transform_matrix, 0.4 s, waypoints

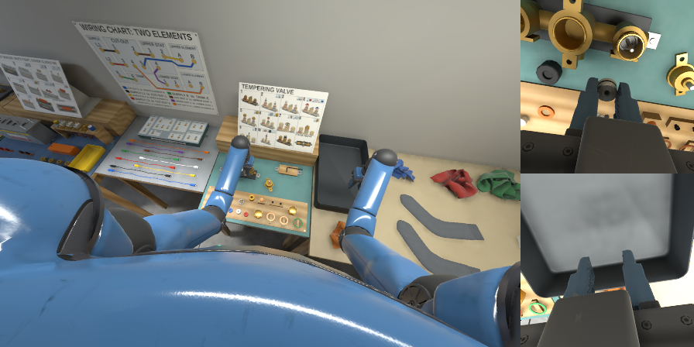R 530 -361 142, 0 0 -100, 0 -100 0, 36. L 531 178 99, 0 0 -100, 1 -100 0, 23. Base. Head 11 60. Camera 95 12 882, 49 9 -87, 19 -98 0
right matrix: 1.000 -0.001 -0.003 0.530 -0.001 -1.000 0.000 -0.361 -0.003 0.000 -1.000 0.142; gripper: 0.036
left matrix: 1.000 0.006 -0.005 0.531 0.006 -1.000 0.003 0.178 -0.005 -0.003 -1.000 0.099; gripper: 0.023
base: 0.000 0.000 0.000
head: 0.188 1.050

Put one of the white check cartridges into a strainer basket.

right matrix: 1.000 -0.001 -0.003 0.530 -0.001 -1.000 0.001 -0.361 -0.003 -0.001 -1.000 0.141
left matrix: 1.000 0.006 0.000 0.578 0.006 -1.000 0.002 0.162 0.000 -0.002 -1.000 0.107; gripper: 0.020
head: 0.187 1.050
